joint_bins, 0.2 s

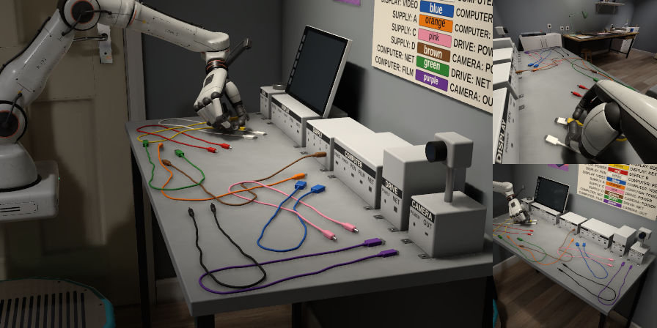R joints -11 33 80 -78 106 136, 692 -84 821, 41 -39 -82, -71 -71 -2, 0, tips 26 51 155, 26 78 157, 9 64 89, -15 61 79, -32 60 72. Torso joints 290. Base. Camera 262 -1905 1327, 23 92 -31, 97 -24 -1

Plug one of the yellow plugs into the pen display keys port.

130 131 125 128 126 129 0 128 129 128 128 128 128 128 128 128 128 128 128 128 128 128 128 128 128 128
